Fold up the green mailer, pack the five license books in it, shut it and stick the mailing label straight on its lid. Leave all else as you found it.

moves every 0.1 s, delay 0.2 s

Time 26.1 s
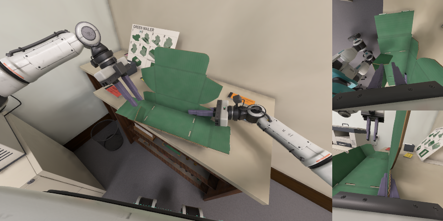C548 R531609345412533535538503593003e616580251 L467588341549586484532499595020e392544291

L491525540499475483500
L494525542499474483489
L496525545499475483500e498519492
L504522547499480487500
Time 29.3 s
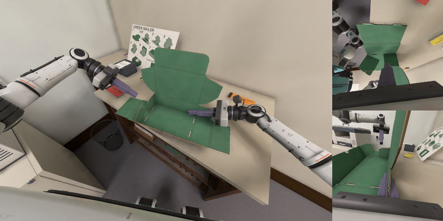C548 R531609345412533534537503593003e616580251 L459590355577561484520500598001e394553291

R501504500 L463505496500493502540e478495481
R501497500 L467507495500493502540
R501488500 L468508495500493502540
R500481500 L472515495500493501528
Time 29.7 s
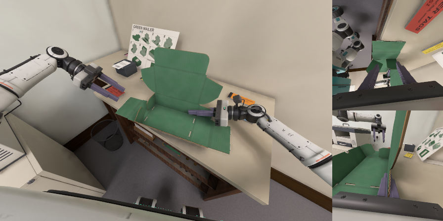C548 R531608344412533534537503593003e616580251 L442591353577563492510500600082e385551284

R500480500 L477525496500493501500
R500480500 L493540499
R500481500 L507548501
R500489501 L509533501500500500500
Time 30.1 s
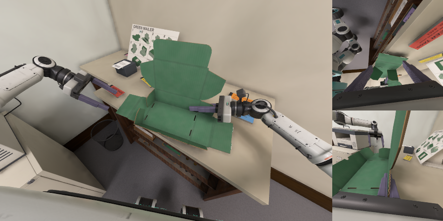C548 R531600344412534534537503593003e618576252 L434602352576565499500500600110e381553277

L502511501
hold
R500500500 L500500500
L503500498
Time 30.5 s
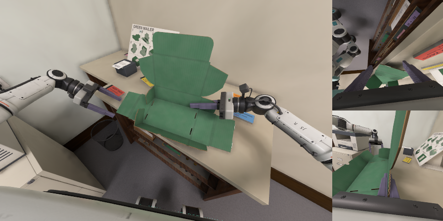C548 R531597344412534534537503593003e619575252 L436611352576564499501500600110e382557278

L518500493500502499500
L534500487500504498500e498500497
L540499482501503498500e495499495
R498502500 L540495478502502499500e491497489
